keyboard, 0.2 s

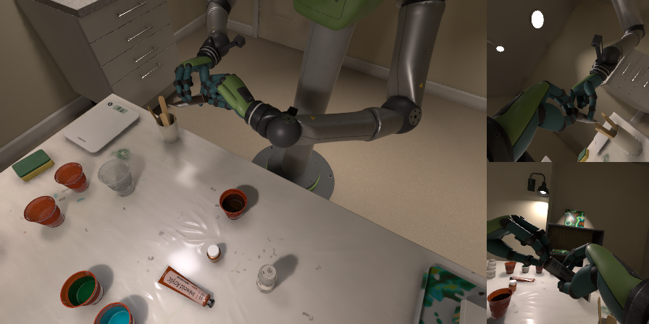R -133 470 555, -2 56 -83, -62 -66 -43, 29, tips 16 23 125, 24 67 125, 7 68 125, -10 43 56, -22 42 51. L -80 438 528, -77 51 37, 25 79 -57, 9, tips 15 -34 125, 23 -59 125, 7 -58 125, -10 -42 56, -22 -42 51. Camera 699, 0 81 59, 100 0 0

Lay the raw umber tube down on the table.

R> x15 L> d1 f1 k17 e12 j8 x9
